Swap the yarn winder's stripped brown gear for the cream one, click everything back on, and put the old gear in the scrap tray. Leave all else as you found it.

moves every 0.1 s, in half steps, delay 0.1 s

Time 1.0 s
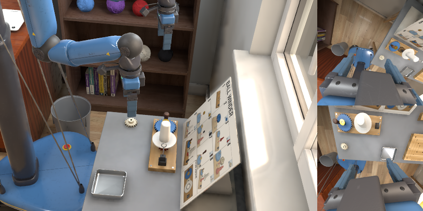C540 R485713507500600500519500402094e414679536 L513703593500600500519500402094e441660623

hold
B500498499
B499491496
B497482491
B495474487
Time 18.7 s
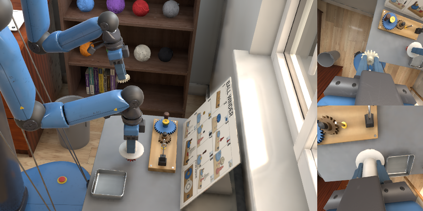C540 R487758501500600500501500400039e409707483 L474729567522597494500494400020e393708590

R500526500
R500516500500500500519
hold
R500500500
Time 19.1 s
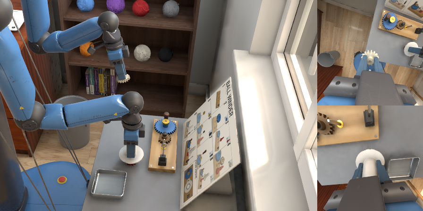C540 R487764501500600500501500400039e409707483 L475729567522597494500494400020e393708590

hold
hold
hold
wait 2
R500488500
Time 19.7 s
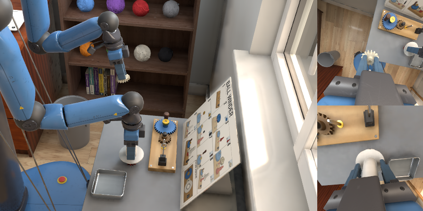C540 R487764501500600500501500400058e409707483 L474729567522597494500494400020e393708590

R500474500
R501454502
R501434502
R503420500500500497500
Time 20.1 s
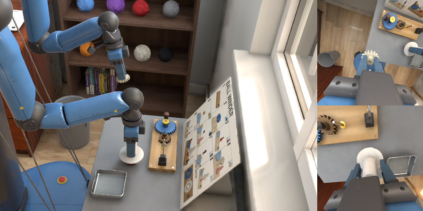C540 R487760501500600500501500400058e409707483 L474729567522597494500494400020e393708590

R507420503500500497491
R522440506500500497500
R540466511500500497481
R556500516500500503500
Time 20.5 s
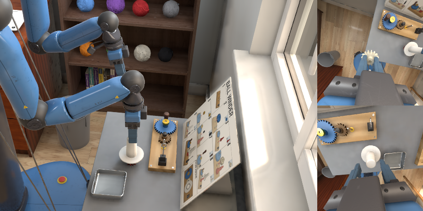C540 R488743501502600501501501400058e413706484 L474729567522597494500494400020e393708590

R569528524499500506478
R573540536498500504500
R569546549
R559546561
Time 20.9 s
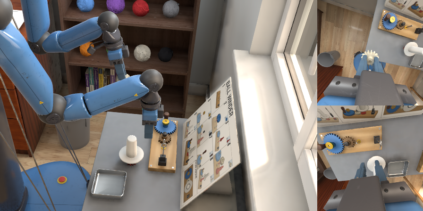C540 R504746507500600500501500400029e428703488 L475729567522597494500494400020e393708590

R547544569
R538540566
R528534556502500499500
R518528536
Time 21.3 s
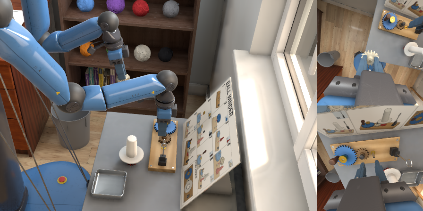C540 R515756521499600499501499400029e440696495 L474729567522597494500494400020e393708590

R509522516
R501512504
hold
hold
